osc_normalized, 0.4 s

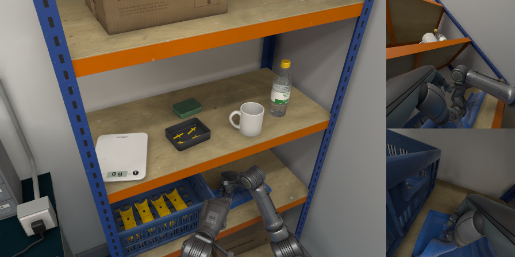R 819 -284 547, 7 25 -97, 98 -22 1, 2, tips 18 40 148, 19 67 150, 8 52 88, -11 48 78, -25 47 71. L 624 -178 713, 46 -54 -70, -45 54 -71, 25, tips 18 -26 148, 18 -86 149, 7 -52 89, -12 -48 79, -25 -46 70. Camera -6 252 1682, 71 -34 -62, -45 -89 -2

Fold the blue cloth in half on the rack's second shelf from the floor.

[-0.023, 0.006, -0.005, 0.000, 0.000, 0.000, 0.99, 0.001, 0.043, -0.004, 0.004, -0.034, -0.008, 0.000, 0.000, 0.000, 0.000, 0.000, 0.000, 0.000, 0.000, 0.000, 0.000, 0.000, 0.000, 0.000, 0.000, 0.000, 0.56, 0.000, 0.000, 0.000, 0.000, 0.000, 0.000, 0.000, 0.000, 0.000, 0.000, 0.000, 0.000, 0.000, 0.000, 0.000]
